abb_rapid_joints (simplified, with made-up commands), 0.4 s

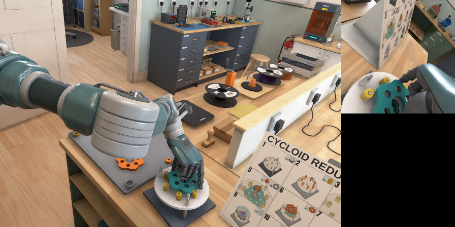R joints 96 75 -119 109 -129 93 -54, 434 -458 109, -5 -7 -100, 7 -100 7, 59, tips 14 -2 125, 15 98 126, 6 45 62, -11 43 56, -22 42 51. Torso joints 773. Base. Camera -46 -775 659, 65 56 -51, 70 -70 12
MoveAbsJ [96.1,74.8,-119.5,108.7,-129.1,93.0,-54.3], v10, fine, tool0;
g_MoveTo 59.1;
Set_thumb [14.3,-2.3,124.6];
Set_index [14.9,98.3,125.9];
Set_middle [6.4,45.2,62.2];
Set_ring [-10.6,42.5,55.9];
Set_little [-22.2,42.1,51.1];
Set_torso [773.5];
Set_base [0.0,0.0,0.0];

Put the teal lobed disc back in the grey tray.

MoveAbsJ [97.9,75.8,-118.2,109.8,-128.3,95.3,-56.1], v50, fine, tool0;
g_MoveTo 44.5;
Set_thumb [15.4,29.4,124.4];
Set_index [16.0,68.6,128.0];
Set_middle [6.4,44.4,63.0];
Set_ring [-10.8,42.8,55.6];
Set_little [-21.8,42.1,51.1];
